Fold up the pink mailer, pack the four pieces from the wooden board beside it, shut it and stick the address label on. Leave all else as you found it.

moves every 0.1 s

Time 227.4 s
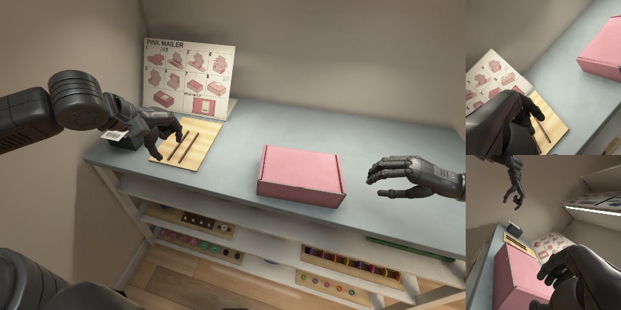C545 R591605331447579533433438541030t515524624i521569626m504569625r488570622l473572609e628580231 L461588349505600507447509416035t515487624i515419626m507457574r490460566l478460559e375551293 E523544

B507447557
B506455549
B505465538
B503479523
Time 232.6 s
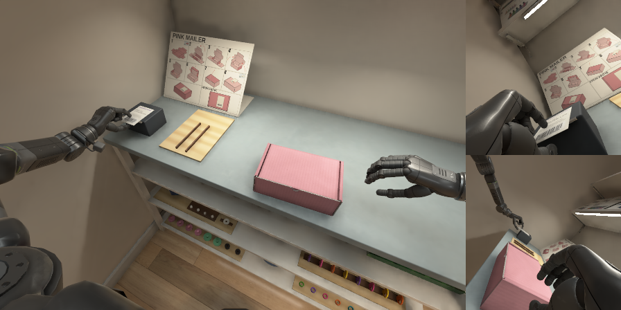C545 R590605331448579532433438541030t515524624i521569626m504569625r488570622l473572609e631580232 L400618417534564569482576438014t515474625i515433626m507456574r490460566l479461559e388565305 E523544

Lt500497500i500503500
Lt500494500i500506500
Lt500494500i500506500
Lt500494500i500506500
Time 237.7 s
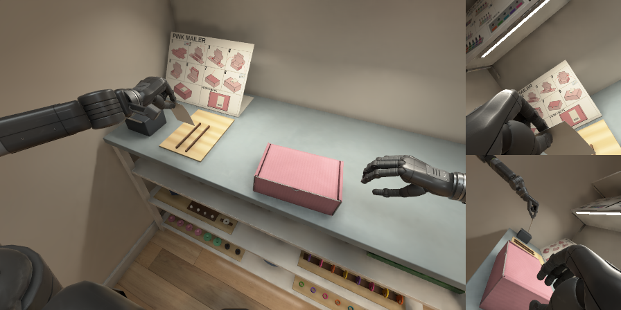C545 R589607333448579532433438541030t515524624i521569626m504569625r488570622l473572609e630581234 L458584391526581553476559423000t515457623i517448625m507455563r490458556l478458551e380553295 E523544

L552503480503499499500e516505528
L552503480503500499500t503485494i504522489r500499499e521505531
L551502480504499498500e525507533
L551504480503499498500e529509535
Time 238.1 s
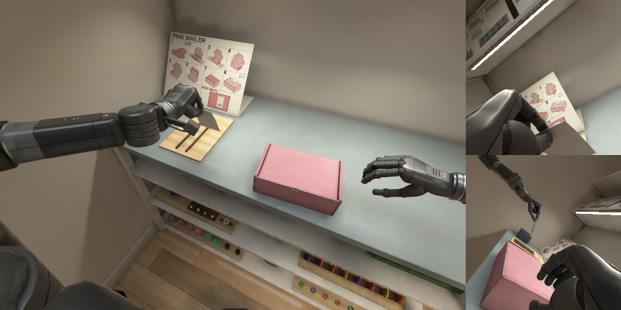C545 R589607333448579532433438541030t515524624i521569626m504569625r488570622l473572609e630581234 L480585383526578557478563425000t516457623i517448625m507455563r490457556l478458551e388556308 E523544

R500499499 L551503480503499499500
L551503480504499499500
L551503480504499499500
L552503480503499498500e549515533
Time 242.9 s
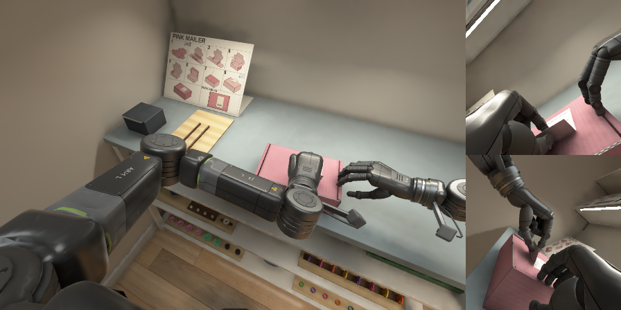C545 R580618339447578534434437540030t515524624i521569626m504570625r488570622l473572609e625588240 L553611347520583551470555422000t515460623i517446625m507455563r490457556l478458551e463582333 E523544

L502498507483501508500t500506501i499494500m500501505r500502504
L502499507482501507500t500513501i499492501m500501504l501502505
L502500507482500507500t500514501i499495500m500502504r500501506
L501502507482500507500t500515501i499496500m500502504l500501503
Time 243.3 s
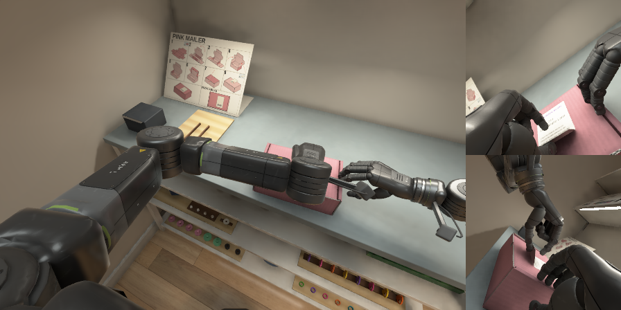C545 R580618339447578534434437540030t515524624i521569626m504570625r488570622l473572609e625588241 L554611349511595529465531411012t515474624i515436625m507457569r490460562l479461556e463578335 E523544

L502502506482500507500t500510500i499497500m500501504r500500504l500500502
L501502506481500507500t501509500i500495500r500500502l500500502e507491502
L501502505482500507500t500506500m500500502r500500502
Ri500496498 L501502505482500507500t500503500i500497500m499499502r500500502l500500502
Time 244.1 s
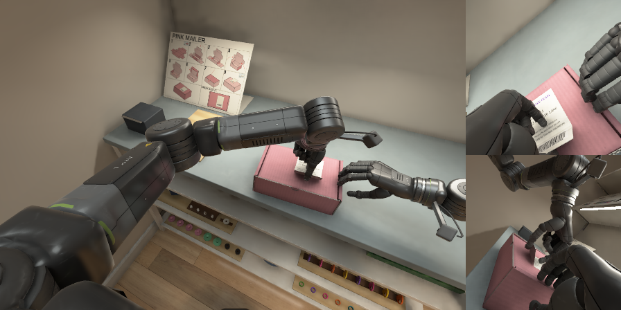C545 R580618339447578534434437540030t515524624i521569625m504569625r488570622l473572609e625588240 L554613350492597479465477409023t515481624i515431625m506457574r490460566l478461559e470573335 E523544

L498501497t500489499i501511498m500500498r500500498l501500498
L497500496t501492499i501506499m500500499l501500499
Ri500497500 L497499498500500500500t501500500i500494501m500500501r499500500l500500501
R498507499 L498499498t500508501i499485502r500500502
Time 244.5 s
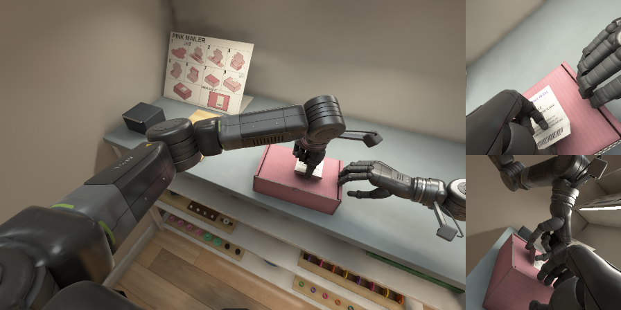C545 R580618339447578534434437540030t515524624i521569625m504570626r488570622l473572609e625588240 L554613349491597477464476410015t516475623i516434624m506457573r490460565l479461558e471573335 E523544

Rm500494499 L498499498t499506501i498490501
L498498497t499511501i498487501m500500501r500500501l500500501
L498499497t500503501i499493501
L498499497t500505500i499488500
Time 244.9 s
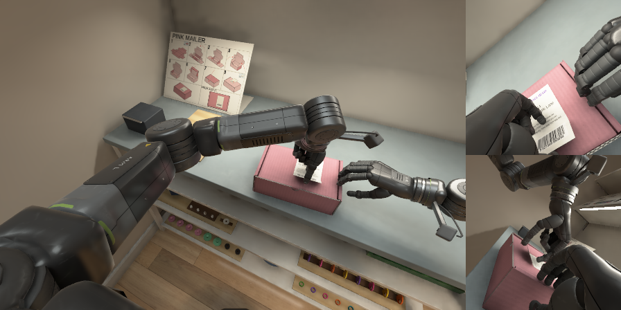C545 R580618339447578534434437540030t515524624i521569625m504569625r488570622l473572609e625588240 L553613348491597478464476410028t515483625i515425625m506457574r490460566l479461560e470573335 E523544

Rm500494499 L498500498t501500500i500492501
L498500498t500506500i500487500
L498500498t500506500i500486500
Li500486499
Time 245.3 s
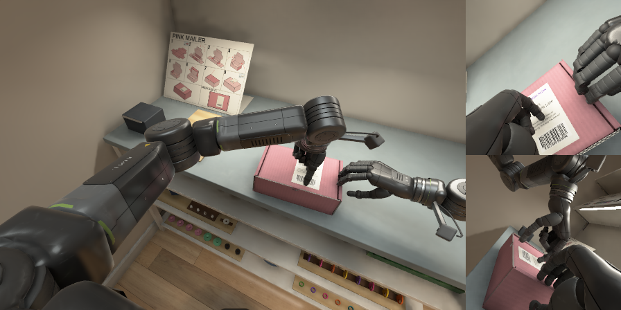C545 R580618339447578534434437540030t515524624i521569625m504569625r488570622l473572609e625588241 L553612347492597478464476410036t515488625i515418625m506457574r490460566l479461560e470573335 E523544

Ri499498499 Li500489499
Ri499498499
Ri500498500
hold
L497502496i500495500
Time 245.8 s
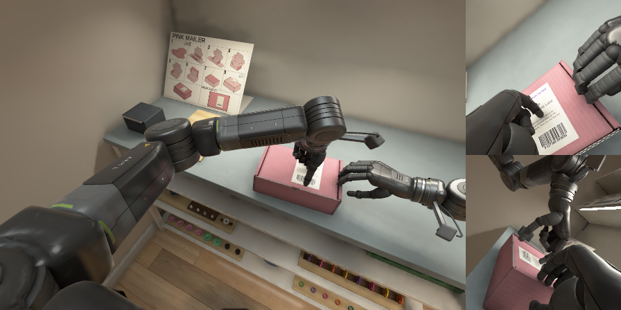C545 R580618339447578534434437540030t515524624i521569625m504569625r488570622l473572609e625588241 L553612347492597478464476410041t515490624i515412625m506457574r490460566l479461560e470573335 E523544

Ri500498500 L494503489i500497500
L492504482e495502500
L492505479i500504501
L492505478i500507501
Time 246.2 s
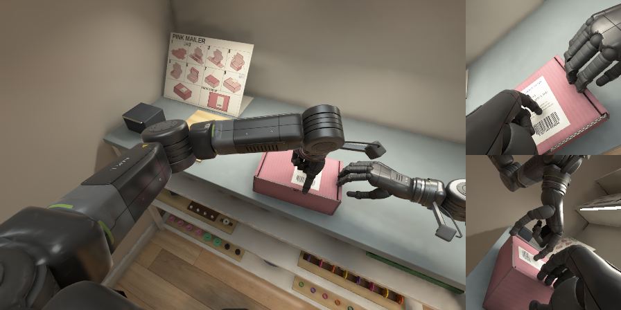C545 R580618339447578534434437540030t515524624i521569626m504569625r488570622l473572609e625588241 L551612340492597479464478409044t515491624i514406625m506457574r490460566l479461560e468574335 E523544

L492505478i500509501
L498505481i501510501
L511505486i501510501
Rm500495500 L518504497i501509501
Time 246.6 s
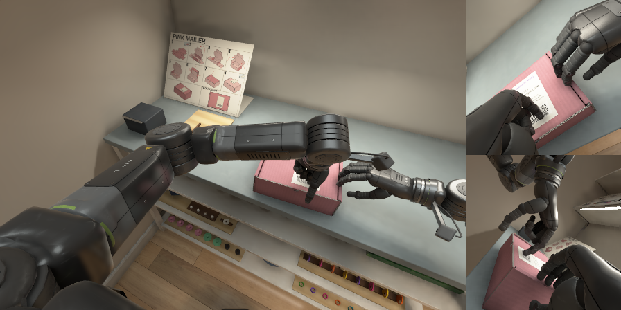C545 R580618339447578534433437540030t515524624i521569626m504569625r488570622l473572609e625588241 L553613334492597479464477409039t515491624i514417625m506457574r490460566l479461560e470576334 E523544

L517503510i502506501
L513502521i502501500
Ri500498499 L511501526i501496500
L510501527i500493500
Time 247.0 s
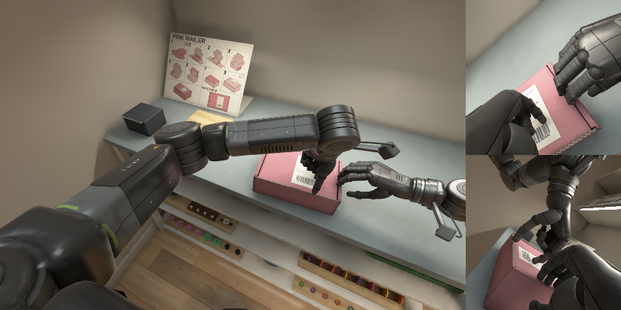C545 R580618339447578534434437540030t515524624i521570625m504570626r488570622l473572609e624588241 L558613342491597478464476410035t515490624i516425625m506457574r490460566l479461560e475574334 E523544

Rm500494499 L510500526i499490500
L510500526i499489500
L509501527i499488500
L501501524i499489500
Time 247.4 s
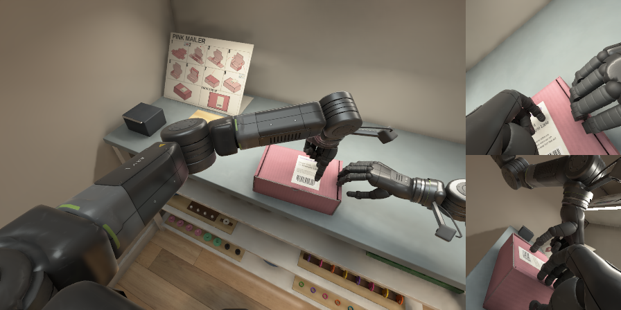C545 R580618339447578534434437540030t515524624i521569625m504570625r488570622l473572609e624588241 L562612352491597477464476410037t515490624i516420625m506457574r490460566l479461560e479572333 E523544

L488502519i499489500e490496505
L478503514i499490500
L473503510
L475504500
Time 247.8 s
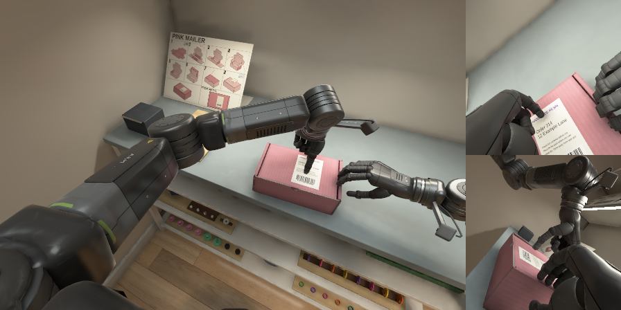C545 R579618339447578534434437540030t515524624i521569625m504570625r488570622l473572609e624588241 L556612357492597478464477410041t515490624i516413625m506457574r490460566l479461560e472571335 E523544

L480505488
Rm500494499 L484505478i499499500
L486506474i499504500
L487506473i499507501
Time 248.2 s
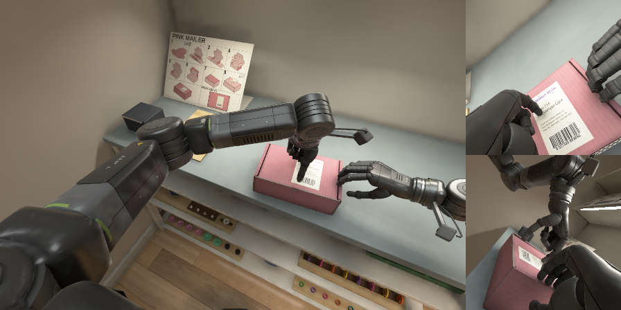C545 R580618339447578534433437540030t515524624i521569625m504570625r488570622l473572609e625588241 L549612349493598479464478409043t515491624i514408625m506457574r490460566l479461560e466573336 E523544

Rm501494500 L487505473i500507501
L488505473i501507501
Ri500497500 L488505473i501506500
L490505478i501507500e495503500
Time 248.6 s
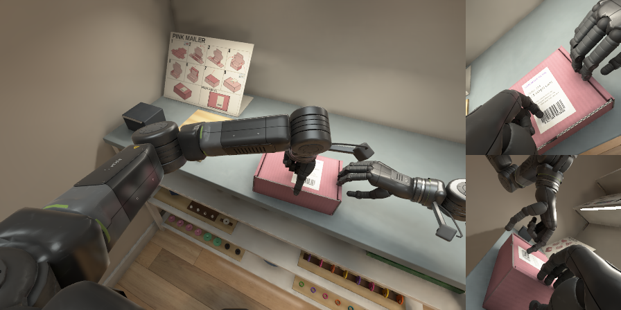C545 R580618339447578534434437540030t515524624i521569625m504570625r488570622l473572609e625588240 L545612340493598479464478409041t515491624i514412625m506457574r490460566l479461560e462576336 E523544

Rm500493499 Li501507500
L497504495i501505500
L498503498
Li501503500
hold
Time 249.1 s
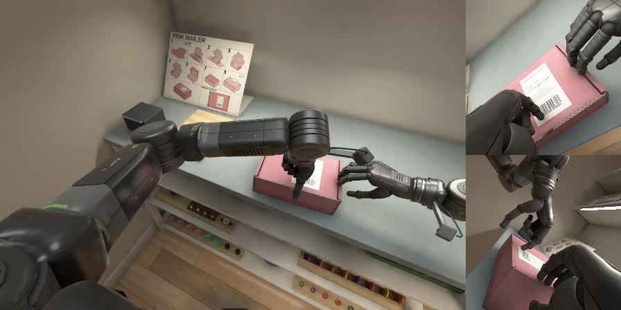C545 R580618339447578534434437540030t515524624i521569625m504570625r488570622l473572609e625588240 L544613337492597478464477409038t515490624i515417625m506457574r490460566l479461560e462575336 E523544

Li501502501
R499504499 L499501499
R499492499499500499500 L499490499i501501501
R499477499500500500500m500494499 L499477499500500500500
R500460497500501500500i499500500 L497460500501500499500i500498500e501478505
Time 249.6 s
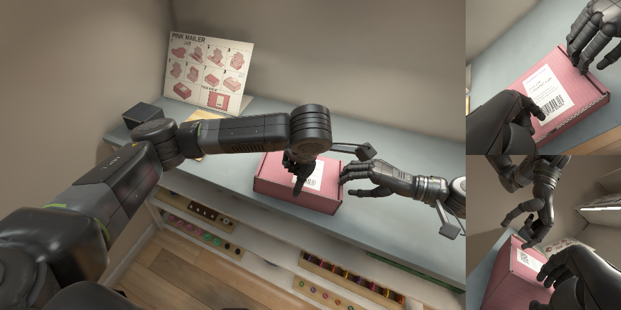C545 R579614339447578533434437540026t515524624i521567625m504564625r488570622l473572609e625587239 L544608336492597478464476410038t515490624i516418626m506457574r490460566l479461560e462573336 E523544

R502452493499504499500i500502500m500503500 L489454500501501499500e493466508
R507462485496509498500m500505501 L471465502503502498500e471471508
R510479478493513498500m500505501 L454483505504503498500
R512491474492515497500i500501500 L445495507505503498500i499499500
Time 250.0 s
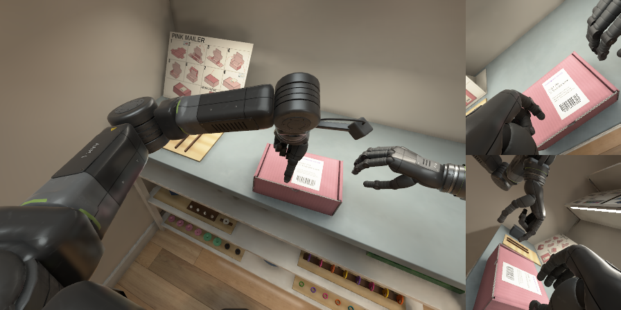C545 R582601334452581535437441551029t515524624i521569625m504568625r488570622l473572609e631577231 L534595338494598482462481409039t515490624i516417626m506457574r490460566l479461560e451564338 E523544

R513494474492516497500 L444499508505504497500
R514496475492516497500m500501500 L444500507505504497500
R514497475492516497500 L444500507505503498500
R514497475492516496500 L445501507505503498500
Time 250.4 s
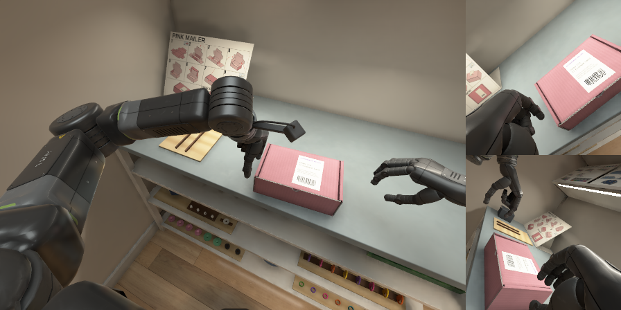C545 R589599323464587535449451571030t515524624i521569625m504569625r488570622l473572609e636568216 L511595341497599490457490410039t515490624i515416626m506457574r490460566l479461560e426565334 E523544

R514497474492516497500 L445501507505504498500
R513496475492516497500 L444500507505504498500
R513497475492516497500 L448500506505503498500
R514496475492516497500 L467500503503502498500
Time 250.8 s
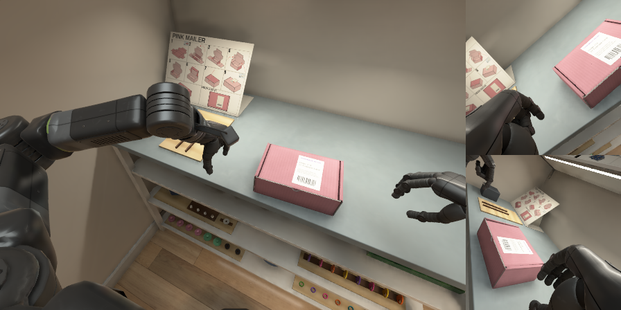C545 R596598313477592532465461585030t515524624i521569625m504569625r488570622l473572609e636559203 L489596345500600498452498412039t515490624i515416626m506457574r490460566l479461560e400563319 E523544

R515497475492516497500
R516498476492516497500
R515498478492515497500 L502500501
R509498487495510498500
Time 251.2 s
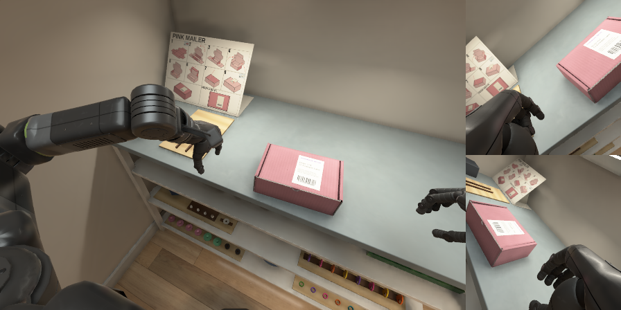C545 R602598304486595527482471594030t515524624i521569625m504569625r488570622l473572609e635554193 L486596345501600499451499413039t515490624i515416626m506457574r490460566l479461560e396562317 E523544

R503499495
hold
hold
hold
hold
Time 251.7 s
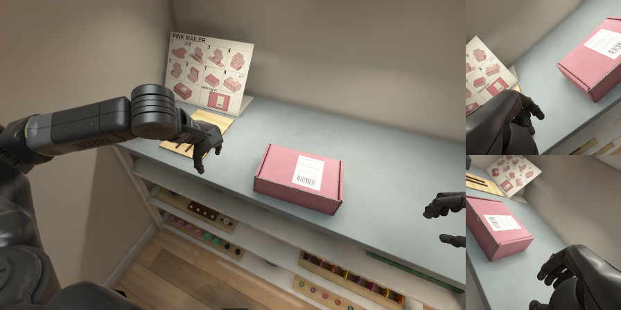C545 R603597302489596525487474596030t515524624i521569625m504569625r488570622l473572609e634554192 L486596345501600499451499413039t515490624i515416626m506457574r490460566l479461560e396562317 E523544

hold
L499500501
R500500501
L500500501
hold
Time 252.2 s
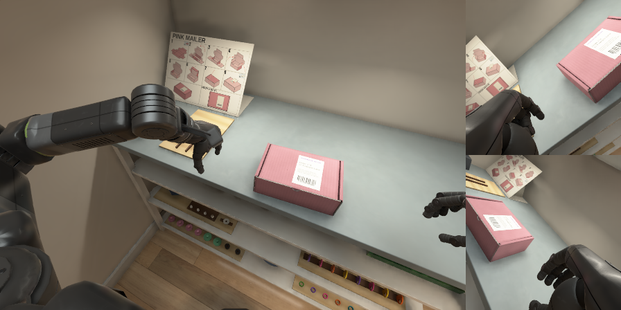C545 R603598302489596525487474596030t515524624i521569625m504569625r488570622l473572609e634554192 L486596345501600499451499413039t515490624i515416626m506457574r490460566l479461560e396562317 E523544

hold
hold
hold
hold
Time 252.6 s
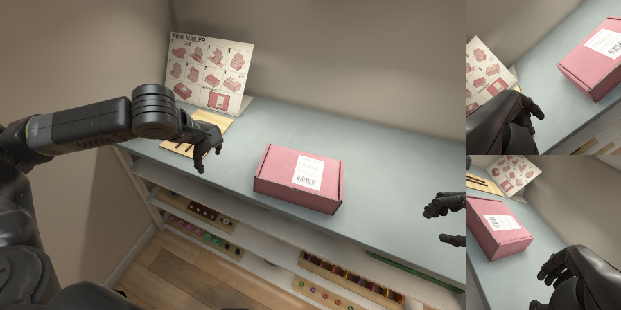C545 R603598302489596525487474596030t515524624i521569625m504569625r488570622l473572609e634554192 L486596345501600499451499413039t515490624i515416626m506457574r490460566l479461560e396562317 E523544

hold
hold
hold
hold
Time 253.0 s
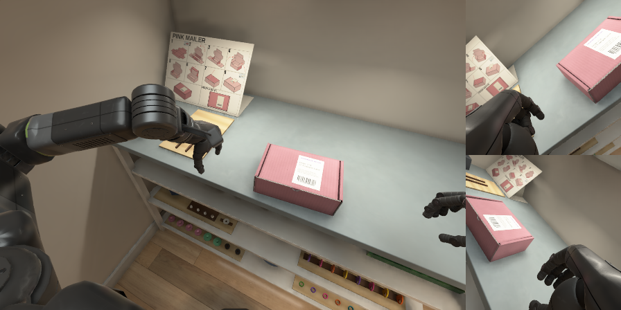C545 R603598302489596525487474596030t515524624i521569625m504569625r488570622l473572609e634554192 L486596345501600499451499413039t515490624i515416626m506457574r490460566l479461560e396562317 E523544

done
